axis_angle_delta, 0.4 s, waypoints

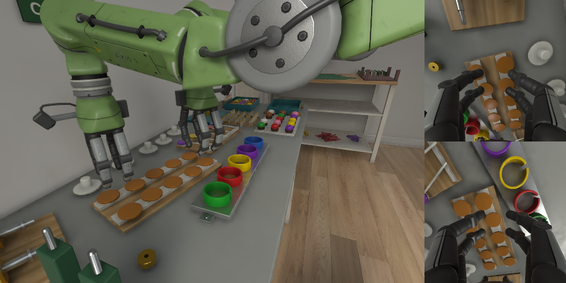R 510 62 88, 0 -1 -100, -92 39 0, 39, tips 18 -28 146, 18 27 146, -18 27 146, -18 -27 146. L 593 248 83, -1 0 -100, 92 -38 -1, 42, tips 18 29 147, 18 -28 147, -18 -28 147, -18 28 147. Base. Camera 226 461 298, 49 -78 -39, -85 -52 -3

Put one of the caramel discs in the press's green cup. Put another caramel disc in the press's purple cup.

right position: 1.6 2.2 -3.5; rotation: 0.03 -0.01 1.00 13.4; gripper: 4.2; thumb: 0.0 -0.1 0.0; index: 0.0 0.3 0.0; middle: 0.0 0.3 0.0; ring: 0.0 -0.3 0.0
left position: 2.9 0.9 -3.1; rotation: -0.01 -0.04 1.00 13.6; gripper: 4.2; thumb: 0.0 0.0 0.0; ring: 0.0 0.1 0.0
base: 0.0 0.0 0.0
